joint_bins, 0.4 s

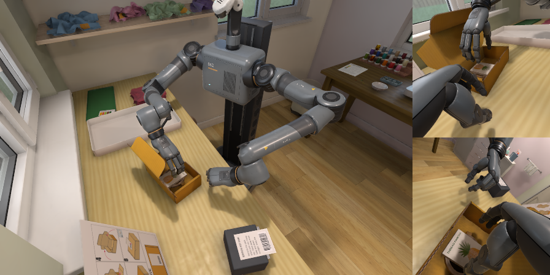R joints 58 27 -46 93 73 -72 -18, 571 80 100, 2 0 -100, 15 99 1, 83, tips 17 -3 124, 28 96 125, 6 97 124, -17 97 121. L joints 46 89 -54 105 136 -53 -34, 504 259 80, -28 -33 -90, -64 76 -8, 15, tips 17 -24 124, 25 -69 125, 6 -44 75, -13 -40 67. Torso joints 580. Base. Camera 914 560 783, -55 -47 -69, -64 77 -2

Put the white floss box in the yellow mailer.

128 129 129 130 129 127 129 218 128 129 128 128 128 128 128 127 128 128 127 128 128 128 128 128 128 128 128 40 128 128 128 128 128 128 128 128 128 128 128 128 128 128 128 128
